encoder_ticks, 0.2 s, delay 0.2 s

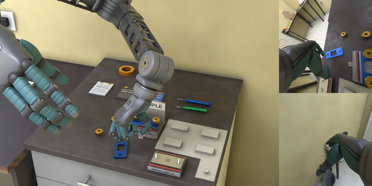R joints 89 41 -74 121 -139 85 -56, 571 -59 1243, 46 52 -72, 81 -58 10, 96, tips 15 -12 123, 21 106 124, 4 106 125, -13 107 122. L joints 18 62 -38 108 88 -75 -97, 399 292 854, 22 6 -97, 50 85 16, 26, tips 16 -18 107, 16 -75 108, 6 -43 74, -10 -41 66. Torso joints 401. Base. Camera 966 -362 1547, -54 65 -53, 77 64 -1
3061,2516,1205,3421,467,3021,1415,96,15,-12,123,21,106,124,4,106,125,-13,107,122,2253,2758,1621,3271,3050,1191,944,26,16,-18,107,16,-75,108,6,-43,74,-10,-41,66,401,0,0,2048

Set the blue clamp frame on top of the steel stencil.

3061,2516,1205,3421,467,3021,1416,96,15,-12,123,21,106,124,4,106,125,-13,107,122,2367,2640,1507,3158,3050,909,862,26,16,-18,107,16,-75,108,6,-44,73,-10,-41,65,401,0,0,2048
